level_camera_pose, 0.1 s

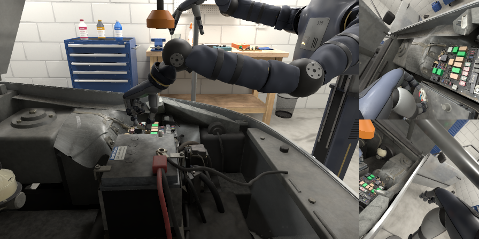R 29 39 931, 0 100 0, -100 0 -5, 96, tips 15 -12 123, 21 106 124, 4 106 125, -13 107 122, -28 104 102. L -103 268 566, -9 98 -16, 87 0 -50, 16, tips 15 -26 124, 16 -68 125, 6 -45 63, -10 -42 56, -22 -42 51. Camera 1173, 1 41 91, 100 -1 0
R507510483500600500400500495096t500500500i500500500m500500500r500500500l500500500 L474567392491598484587500450016t500500500i500500500m500500500r500500500l500500500

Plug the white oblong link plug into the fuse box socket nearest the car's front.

L476567395487598488571501430001t501485496i502516496r500499500l501500500
